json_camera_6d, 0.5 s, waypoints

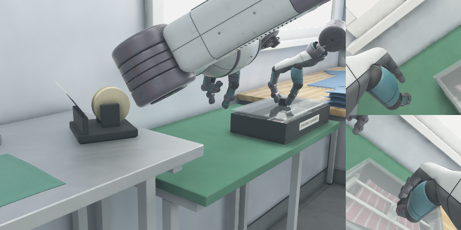R 365 -56 1294, -6 94 34, -77 -27 58, 16, tips 22 39 153, 30 74 154, 6 77 155. L 137 -45 1172, -7 95 32, 71 27 -65, 16, tips 21 -32 153, 23 -84 155, 9 -54 93. Base. Camera 375, 0 -97 -25
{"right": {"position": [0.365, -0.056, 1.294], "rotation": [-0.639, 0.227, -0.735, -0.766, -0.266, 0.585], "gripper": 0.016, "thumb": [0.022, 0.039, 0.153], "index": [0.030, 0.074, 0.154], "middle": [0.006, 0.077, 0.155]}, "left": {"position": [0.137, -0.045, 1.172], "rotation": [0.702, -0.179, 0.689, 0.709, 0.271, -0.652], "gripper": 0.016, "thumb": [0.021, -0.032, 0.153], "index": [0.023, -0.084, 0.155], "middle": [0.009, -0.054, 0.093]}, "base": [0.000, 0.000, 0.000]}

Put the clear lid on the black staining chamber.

{"right": {"position": [0.365, -0.048, 1.295], "rotation": [-0.636, 0.229, -0.737, -0.769, -0.263, 0.582], "gripper": 0.001, "thumb": [0.022, 0.051, 0.150], "index": [0.030, 0.067, 0.152], "middle": [0.006, 0.072, 0.153]}, "left": {"position": [0.137, -0.046, 1.172], "rotation": [0.702, -0.179, 0.689, 0.709, 0.271, -0.651], "gripper": 0.016, "thumb": [0.021, -0.032, 0.153], "index": [0.023, -0.083, 0.155], "middle": [0.009, -0.054, 0.093]}, "base": [0.001, 0.000, 0.000]}
